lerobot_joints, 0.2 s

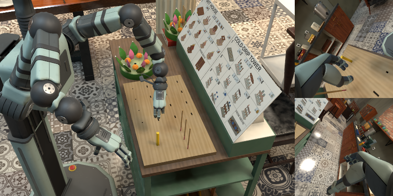R joints 155 -19 -61 119 -61 -15 -7, 443 -331 438, 0 0 -100, 100 0 0, 81, tips 13 -10 103, 18 89 104, 3 90 105, -11 90 102. L joints 117 1 -13 99 -45 -11 -72, 469 155 136, -2 8 -100, -22 97 8, 26, tips 12 -20 105, 20 -58 105, 6 -58 105, -8 -34 55. Torso joints 792. Base. Camera 695 -876 1214, -19 71 -68, 97 24 -2
{"right_j1.pos": 155.2, "right_j2.pos": -18.6, "right_j3.pos": -61.4, "right_j4.pos": 118.7, "right_j5.pos": -61.1, "right_j6.pos": -14.6, "right_j7.pos": -7.1, "right_grip.pos": 100, "right_thumb_x.pos": 12.5, "right_thumb_y.pos": -10.3, "right_thumb_z.pos": 103.3, "right_index_x.pos": 17.8, "right_index_y.pos": 89.0, "right_index_z.pos": 104.3, "right_middle_x.pos": 3.3, "right_middle_y.pos": 89.6, "right_middle_z.pos": 105.3, "right_ring_x.pos": -10.5, "right_ring_y.pos": 89.9, "right_ring_z.pos": 102.2, "left_j1.pos": 117.4, "left_j2.pos": 1.1, "left_j3.pos": -13.3, "left_j4.pos": 98.9, "left_j5.pos": -44.6, "left_j6.pos": -10.8, "left_j7.pos": -72.3, "left_grip.pos": 32, "left_thumb_x.pos": 12.4, "left_thumb_y.pos": -20.3, "left_thumb_z.pos": 104.6, "left_index_x.pos": 19.7, "left_index_y.pos": -58.4, "left_index_z.pos": 105.3, "left_middle_x.pos": 5.8, "left_middle_y.pos": -58.4, "left_middle_z.pos": 105.3, "left_ring_x.pos": -8.3, "left_ring_y.pos": -33.7, "left_ring_z.pos": 55.1, "t1.pos": 791.6, "forward.pos": 0.0, "left.pos": 0.0, "turn_left.pos": 0.0}

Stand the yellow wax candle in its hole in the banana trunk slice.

{"right_j1.pos": 155.2, "right_j2.pos": -18.6, "right_j3.pos": -61.4, "right_j4.pos": 118.7, "right_j5.pos": -61.1, "right_j6.pos": -14.6, "right_j7.pos": -7.1, "right_grip.pos": 100, "right_thumb_x.pos": 12.5, "right_thumb_y.pos": -10.3, "right_thumb_z.pos": 103.3, "right_index_x.pos": 17.8, "right_index_y.pos": 89.0, "right_index_z.pos": 104.3, "right_middle_x.pos": 3.3, "right_middle_y.pos": 89.6, "right_middle_z.pos": 105.3, "right_ring_x.pos": -10.6, "right_ring_y.pos": 89.9, "right_ring_z.pos": 102.2, "left_j1.pos": 115.0, "left_j2.pos": -2.2, "left_j3.pos": -8.7, "left_j4.pos": 92.7, "left_j5.pos": -45.3, "left_j6.pos": -13.6, "left_j7.pos": -71.0, "left_grip.pos": 32, "left_thumb_x.pos": 12.5, "left_thumb_y.pos": -20.4, "left_thumb_z.pos": 104.6, "left_index_x.pos": 19.7, "left_index_y.pos": -58.0, "left_index_z.pos": 105.3, "left_middle_x.pos": 5.8, "left_middle_y.pos": -58.5, "left_middle_z.pos": 105.2, "left_ring_x.pos": -8.3, "left_ring_y.pos": -33.8, "left_ring_z.pos": 54.4, "t1.pos": 791.6, "forward.pos": 0.0, "left.pos": -0.1, "turn_left.pos": 0.0}
